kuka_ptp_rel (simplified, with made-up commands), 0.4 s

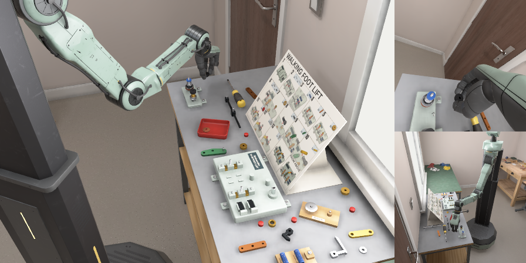R joints 19 22 80 14 -66 -21, 711 -144 98, 3 1 -100, 100 1 3, 16, tips 20 39 148, 30 73 149, 7 74 149, -13 51 67. Torso joints 735. Base. Camera -578 -664 965, 70 31 -65, 37 -93 -5

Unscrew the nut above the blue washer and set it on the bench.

PTP_REL {A1 0.11, A2 0.03, A3 -8.64, A4 1.20, A5 8.36, A6 -2.49}
GRIP(1.1)
